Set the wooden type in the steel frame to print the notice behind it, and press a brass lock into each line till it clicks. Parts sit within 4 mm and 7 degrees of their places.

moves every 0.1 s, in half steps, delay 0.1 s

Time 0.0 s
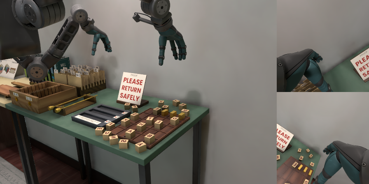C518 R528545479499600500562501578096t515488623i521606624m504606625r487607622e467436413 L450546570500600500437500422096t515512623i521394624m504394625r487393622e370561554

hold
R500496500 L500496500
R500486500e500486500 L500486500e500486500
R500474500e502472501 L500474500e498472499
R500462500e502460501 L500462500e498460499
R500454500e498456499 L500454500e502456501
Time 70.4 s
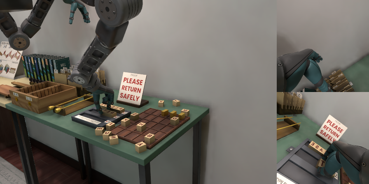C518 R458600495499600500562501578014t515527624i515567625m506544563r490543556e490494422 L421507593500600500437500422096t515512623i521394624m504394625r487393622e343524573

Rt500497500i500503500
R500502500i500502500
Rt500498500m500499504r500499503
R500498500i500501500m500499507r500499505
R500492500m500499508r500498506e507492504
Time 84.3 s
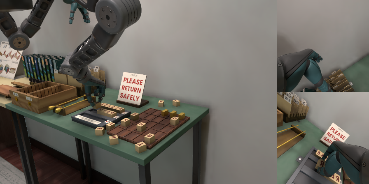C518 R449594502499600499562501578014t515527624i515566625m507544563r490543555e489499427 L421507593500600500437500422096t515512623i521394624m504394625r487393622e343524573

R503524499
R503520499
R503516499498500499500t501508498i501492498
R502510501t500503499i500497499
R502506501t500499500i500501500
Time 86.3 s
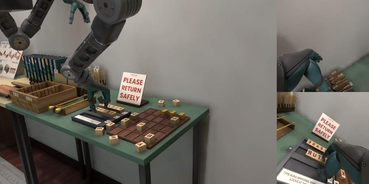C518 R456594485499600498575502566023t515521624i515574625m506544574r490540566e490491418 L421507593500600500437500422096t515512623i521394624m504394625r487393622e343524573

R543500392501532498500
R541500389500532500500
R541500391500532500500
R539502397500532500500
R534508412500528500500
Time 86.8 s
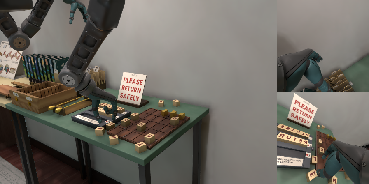C518 R467594457499600499591501541023t515520624i515574625m506544574r490540566e490478408 L421507593500600500437500422096t515512623i521394624m504394625r487393622e343524573

R529514429498522499500
R519516452498514499500
R511512472500508500500
R504506487500504500500
R501502496
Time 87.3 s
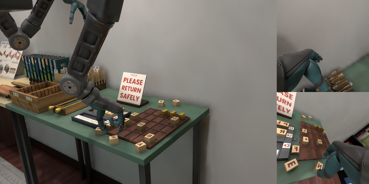C518 R473597440500600499597501525023t515521624i515574625m506544574r490540566e490473406 L421507593500600500437500422096t515512623i521394624m504394625r487393622e343524573

hold
hold
R500510500
R500520500498500499500
R499524502
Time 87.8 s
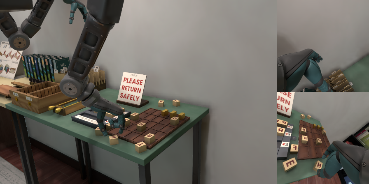C518 R474598440500600499597500524023t515521624i515574625m506544574r490540566e489474406 L421507593500600500437500422096t515512623i521394624m504394625r487393622e343524573

R499522502t500504500i500496500e501520511
R500516500
R500510500i500496500
Rt500503500i500496500
Rt500503500i500496500
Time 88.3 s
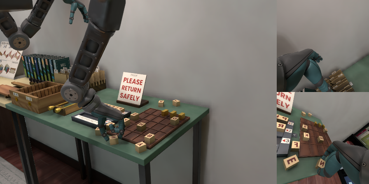C518 R474603440500600498597500524018t515524624i515570625m506544574r490540566e489479408 L421507593500600500437500422096t515512623i521394624m504394625r487393622e343524573

Ri500496500
Rt500500501i500498500
Rt500503499i500496499m500500499r500500499
R500492500t501508498i501493498m500500497r500500497
R500480500t501511497i501490497
R499462502m500500497r500500497
R498452506t501511498i501490498m500500497r500500497
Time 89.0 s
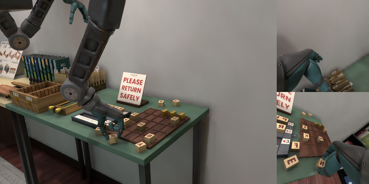C518 R474601440500600498597500524014t515526624i516566625m507544572r490540564e489477408 L421507593500600500437500422096t515512623i521394624m504394625r487393622e343524573

R492456518500494500500m500500497
R485468535500490500500m500500497r500500497
R474482557502484501500m500500497
R466494575502478501500m500500497r500501497
R458500592500474500500
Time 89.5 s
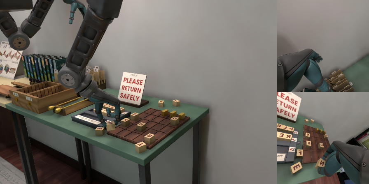C518 R470591447500600498595501531013t515527624i515566625m507544567r490541560e490472407 L421507593500600500437500422096t515512623i521394624m504394625r487393622e343524573

R455500601500472500500m500500497r500501498
R456500606500470500500
R454500605500470500500m500501498r500501498
R454500607502470501500e499558542
R452500605502470501500
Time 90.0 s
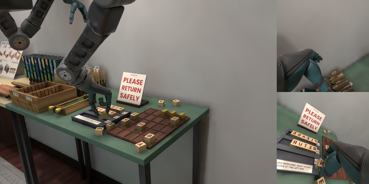C518 R459591473500600498584501554013t515527624i515566625m507544563r490542557e489485413 L421507593500600500437500422096t515512623i521394624m504394625r487393622e343524573

R457500604500470500500
R457500597500472500500
R462500587502476501500
R470502568502480501500
R479506546500486500500e499522535
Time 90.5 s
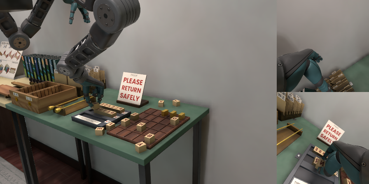C518 R447592499500600499568501574014t515527624i515566625m507545563r490543556e488500425 L421507593500600500437500422096t515512623i521394624m504394625r487393622e343524573

R487506527499492502500
R496504513
hold
R500500500t500510497i502489497r500501500
hold
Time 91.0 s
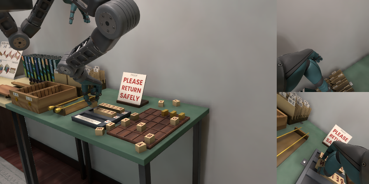C518 R444593506499600498562502578014t515527624i515566625m507545563r490543556e488503430 L421507593500600500437500422096t515512623i521394624m504394625r487393622e343524573

R500502500501500498500
R501512498501498498500
R499522497503496497500
R501524498
R503522497
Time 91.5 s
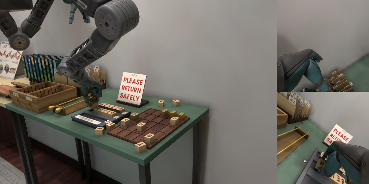C518 R444595506501600500561500579014t515527624i516566625m507545563r490543556e487504430 L421507593500600500437500422096t515512623i521394624m504394625r487393622e343524573

R505520497
R503516499t501508498i501492498
R501512498t500503500i500497500
Rt500499500i500501500
R500502500t499497500i500503500
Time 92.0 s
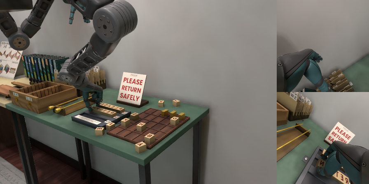C518 R445600505501600500561499579014t515526624i516567625m507545563r490543556e486506431 L421507593500600500437500422096t515512623i521394624m504394625r487393622e343524573

Rt499497500i500503500
Rt500498500i500502500
Ri500502500m500499504r500498503
R500498500t501499500m500500506r500499505
R500492500m500500506r500499505
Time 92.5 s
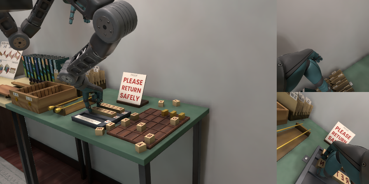C518 R445600505501600500561499579019t515523624i516570626m507544565r490542557e486506431 L421507593500600500437500422096t515512623i521394624m504394625r487393622e343524573

R502482501t500497500i499503500m500500506r500499506
R507472498m499499505r500499505
R514470494r500499504
R530480484500502500500
R547490477500504500500m500500501
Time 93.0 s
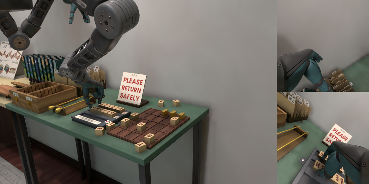C518 R447595505501600500561499579023t515520624i515574626m506543573r490541565e487503429 L421507593500600500437500422096t515512623i521394624m504394625r487393622e343524573

R569498467497504501500
R583500461497504501500e524440470
R595500457500506500500e522434469
R600500454500506500500
R599502452499506502500
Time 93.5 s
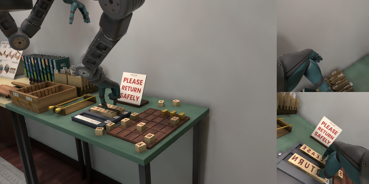C518 R467594495501600499564500576023t515520624i515574626m506543574r490541565e493489421 L421507593500600500437500422096t515512623i521394624m504394625r487393622e343524573

R596500455499506502500
R583500463
R566502470500504500500
R544506480
R525508487
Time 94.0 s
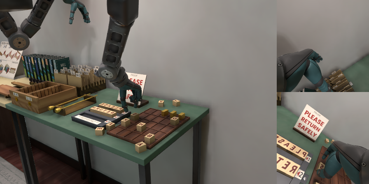C518 R489595485500600499568501574023t515520624i515574626m506543574r490541565e494477414 L421507593500600500437500422096t515512623i521394624m504394625r487393622e342524573

R510506495
hold
hold
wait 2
R500510500
R500520500
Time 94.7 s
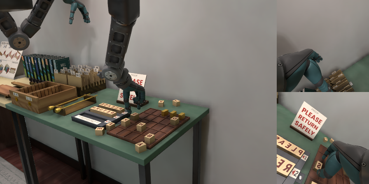C518 R491596484500600499568501574023t515520624i515574626m506543574r490541565e494476414 L421507593500600500437500422096t515512623i521394624m504394625r487393622e343524573

R498524499
R498522499t500504500i500494500
R500516500
R502510501498500499500t500504500i500494500
Rt500503501i500494500
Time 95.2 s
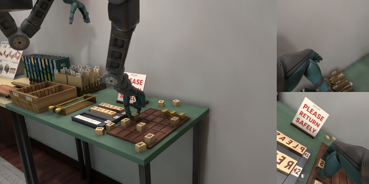C518 R491601484500600499568501574019t515523624i515570626m506543574r490541565e494480416 L421507593500600500437500422096t515512623i521394624m504394625r487393622e343524573

Rt500503501i500494500
R500500500t500504500i500496500
Rt501504499i501495499
Rt501509497i501492497m500500498r500500498
R500494500t501512497i502488496m500500497r500500497
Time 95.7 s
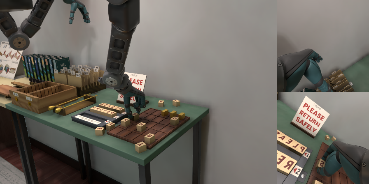C518 R491601484500600498568501574015t515525625i515566626m506543574r490541565e494480416 L421507593500600500437500422096t515512623i521394624m504394625r487393622e343524573

R500482500m500500497
R498466499t501512497i502488497m500500497r500500497
R494458498m500500497r500500497
R482464496m500500497
R464474493500498500500i501488497m500500497r500500497
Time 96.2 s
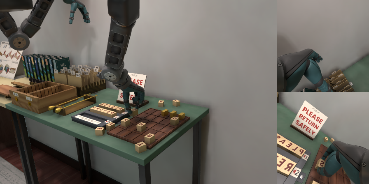C518 R490595484500600498568501574013t515526624i516565625m506544569r490541561e494476414 L421507593500600500437500422096t515512623i521394624m504394625r487393622e342524573

R442488490499496502500
R426496487500494500500m500500497r500501497
R411500484502494501500
R405502483502494501500
R417502484500494500500m500501498r500501499e496526507
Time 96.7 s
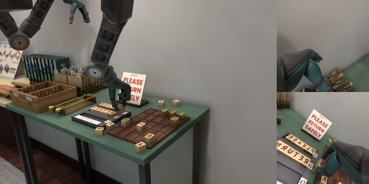C518 R475591481500600499565501576013t515526624i515565626m506544565r490541557e493476412 L421507593500600500437500422096t515512623i521394624m504394625r487393622e343524573

R435502488
R458504495500498500500
R473508493499498502500
R487506496
hold
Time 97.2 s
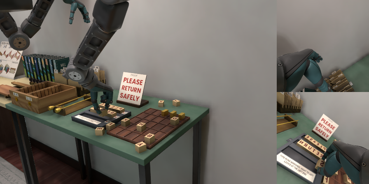C518 R459592478500600499562501578014t515526624i515565626m506545563r490542556e492482413 L421507593500600500437500422096t515512623i521394624m504394625r487393622e343524573

hold
R501512503501498496500
R501524504500498492500
R499528502
R502522501
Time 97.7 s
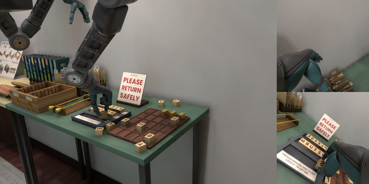C518 R459595479502600499562500579014t515526624i515565626m506545563r490542556e491485414 L421507593500600500437500422096t515512623i521394624m504394625r487393622e343524573

R504518499
R503516499t500509498i501491497r500501500
R500512500t500503499i500497499r500501500
R500506500t500499500i500501500r500499500
R500502500t500497500i500503500r500499500
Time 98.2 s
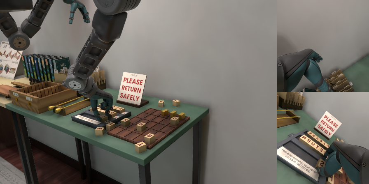C518 R459600479503600499562499579015t515525624i515565625m506545563r490543556e490488415 L421507593500600500437500422096t515512623i521394624m504394625r487393622e343524573

Rt500496500i500505500
hold
Rt500499500i500504500m500499503r500499503
R500498500m500500506r500499505
R500490500m500500506r500499507
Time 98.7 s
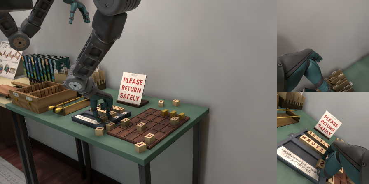C518 R459600479503600499562499579021t515521624i515571625m506544564r490542557e490488416 L421507593500600500437500422096t515512623i521394624m504394625r487393622e343524573

R502482501t500499500i500502500m500500506r500499506
R508472502502498501500m500500502r500499504
R515470507503498503500m500500502r500500503
R532478518505494506500t500499500m500500502
R551490533505492510500m500499503r500500501
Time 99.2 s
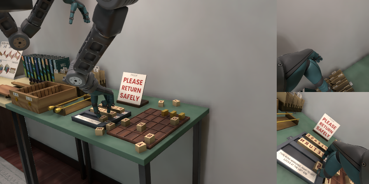C518 R461595479502600500561499579023t515521624i515574625m506544571r490540565e491484414 L421507593500600500437500422096t515512623i521394624m504394625r487393622e343524573

R573498546508488513500m500500502
R586500554511486518500m500500502
R597500558511484518500
R602500562510484520500
R602500563510484520500
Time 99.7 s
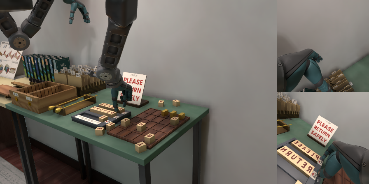C518 R479594492489599507552500585024t515520624i515574625m506543574r490540566e494477414 L421507593500600500437500422096t515512623i521394624m504394625r487393622e343524573

R601500565510484522500
R601500565510484522500
R601500565508482521500e510540554
R597502564508482521500e507550565
R593506559506484521500
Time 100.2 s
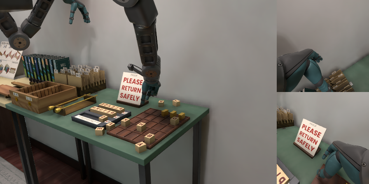C518 R506595510468594513538500592024t515520624i515574625m506543574r490540566e497482424 L421507593500600500437500422096t515512623i521394624m504394625r487393622e343524573

R584510554505488516500
R568516543504490514500
R545516529503492509500
R528512517501496504500
R515508505499500502500
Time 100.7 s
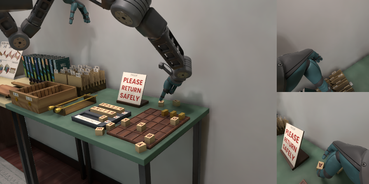C518 R524598523453587513527500596024t515520624i515574625m506543574r490540566e497496447 L421507593500600500437500422096t515512623i521394624m504394625r487393622e343524573

hold
hold
hold
hold
hold
R494512500
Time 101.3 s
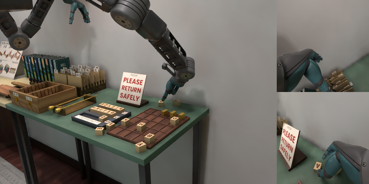C518 R526599523452587513527501596024t515520624i515574625m506543574r490540566e496498450 L421507593500600500437500422096t515512623i521394624m504394625r487393622e343524573

R487522502500498500500
R484524503
R486520504502500501500t500505500i500495500
R493514502
R496510501i500495500
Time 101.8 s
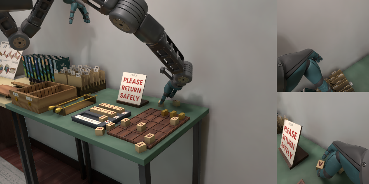C518 R524603524452587513527500596022t515521624i515573625m506543574r490540566e494501452 L421507593500600500437500422096t515512623i521394624m504394625r487393622e343524573

Rt500504500i500494500
hold
Rt500501500i500497500
Rt500503499i500496499m500500499
R500498500t501508498i501492497m500500497r500500497
R500492500t501511497i502489496
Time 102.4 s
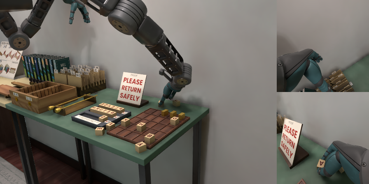C518 R523604524452586513527500596015t515525624i515567626m506543574r490540566e494502453 L421507593500600500437500422096t515512623i521394624m504394625r487393622e343524573

R500480500i502490497m500500497r500500497
R500464500t501511498m500500497r500500497
R499452497500496500500i501490498m500500497r500500497
R490454493500486500500m500500497r500500497
R479466487500474500500
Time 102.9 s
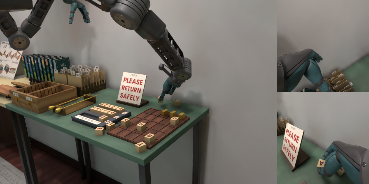C518 R523597524452587513526500597013t515527624i516566625m507544569r490540561e497496447 L421507593500600500437500422096t515512623i521394624m504394625r487393622e343524573

R464480482499460502500i501489497m500500497r500501497
R451492476499446502500
R442500471500436500500m500500497r500501498
R436500469500428500500
R433500466497426501500m500501498r500501499
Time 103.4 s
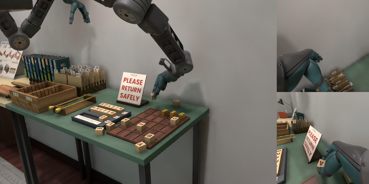C518 R512593518450587493486500599013t515526624i515566625m507544565r490541557e499493448 L421507593500600500437500422096t515512623i521394624m504394625r487393622e343524573

R435498467497426501500
R433500466499426502500
R431500466500424500500
R429500467500424500500
R431500466497426501500
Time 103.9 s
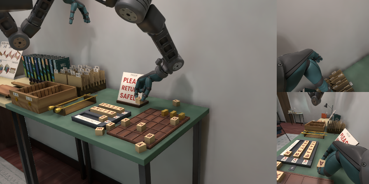C518 R495592507465586463427499568014t515526624i515566625m507545563r490542556e499493455 L421507593500600500437500422096t515512623i521394624m504394625r487393622e343524573

R431500466497426501500
R429500465500426500500
R429500465500426500500
R430500461498426499500
R430500461497428501500e499498529
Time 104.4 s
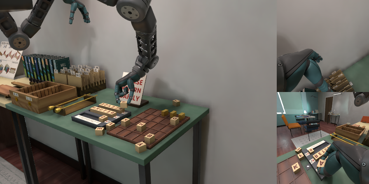C518 R477592497496587450400499506014t515526624i515566625m507545563r490542556e500492459 L421507593500600500437500422096t515512623i521394624m504394625r487393622e343524573

R429500461499428502500
R430500461500428500500
R432500462500430500500
R441502467500438500500
R452502472500450500500
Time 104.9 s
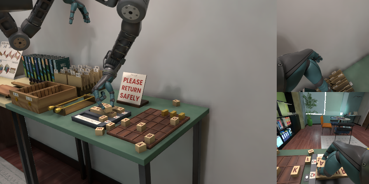C518 R460592487527587459418499443014t515526624i515566625m507545563r490542556e498493467 L421507593500600500437500422096t515512623i521394624m504394625r487393622e343524573

R468504482500466500500
R481506488497480501500
R491506495497490501500
hold
hold
